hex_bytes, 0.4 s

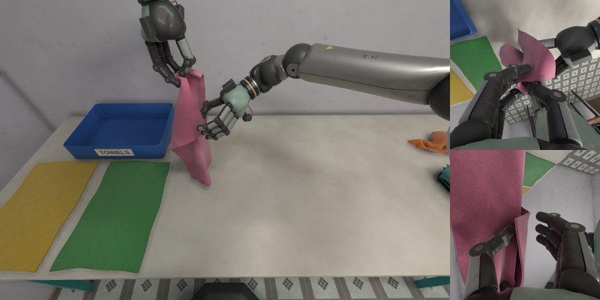R -62 334 393, -80 47 -38, 43 0 -90, 35, tips 0 -27 145, 23 27 146, 0 26 146, -23 27 146. L -107 216 430, 17 98 -7, 93 -18 -33, 0, tips 0 2 141, 23 1 142, 0 -15 149, -23 2 143. Base. Head 0 48. Camera 663, 0 75 67, 100 0 0

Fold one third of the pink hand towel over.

800800800800800800C2E8008117FD8007CB7FF8007D67FB8007CB7FF800800800800800800FFF800800800800800800800800800800800800800800800800800
